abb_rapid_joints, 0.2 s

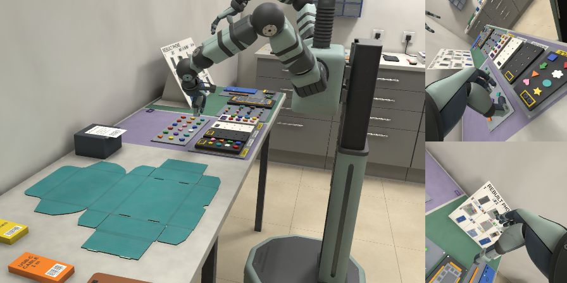R joints 161 44 53 97 75 -22 -42, 488 -278 330, 0 0 -100, 100 0 0, 81, tips 13 -10 103, 18 89 104, 3 90 105, -11 90 102. L joints 156 40 -1 108 0 -53 -106, 422 271 115, -1 0 -100, 0 100 0, 17, tips 14 -19 91, 14 -60 92, 6 -37 62, -9 -34 56. Torso joints 688. Base. Camera 15 1598 557, 24 -90 -36, -96 -27 4
T_ROB_R: MoveAbsJ [160.7,43.6,52.8,96.7,74.8,-22.1,-41.8], vmax, fine, tool0;
T_ROB_R: g_MoveTo 80.6;
T_ROB_R: Set_thumb [12.5,-10.3,103.3];
T_ROB_R: Set_index [17.8,89.0,104.3];
T_ROB_R: Set_middle [3.3,89.6,105.3];
T_ROB_R: Set_ring [-10.6,89.9,102.2];
T_ROB_L: MoveAbsJ [155.6,40.3,-1.0,107.7,0.2,-53.1,-106.3], vmax, fine, tool0;
T_ROB_L: g_MoveTo 17.0;
T_ROB_L: Set_thumb [14.1,-18.7,90.6];
T_ROB_L: Set_index [13.9,-60.0,91.5];
T_ROB_L: Set_middle [5.6,-36.6,62.3];
T_ROB_L: Set_ring [-8.6,-34.0,55.6];
Set_torso [687.9];
Set_base [0.0,0.0,0.0];

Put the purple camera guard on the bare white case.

T_ROB_R: MoveAbsJ [160.9,44.0,52.7,96.8,74.9,-22.0,-42.1], vmax, fine, tool0;
T_ROB_L: MoveAbsJ [155.8,40.1,-0.8,108.0,0.3,-52.8,-106.0], vmax, fine, tool0;
T_ROB_L: g_MoveTo 17.3;
T_ROB_L: Set_thumb [14.1,-18.5,90.6];
T_ROB_L: Set_index [13.8,-60.2,91.6];
T_ROB_L: Set_middle [5.6,-36.6,62.4];
T_ROB_L: Set_ring [-8.6,-34.0,55.7];
Set_base [6.4,51.2,0.0];
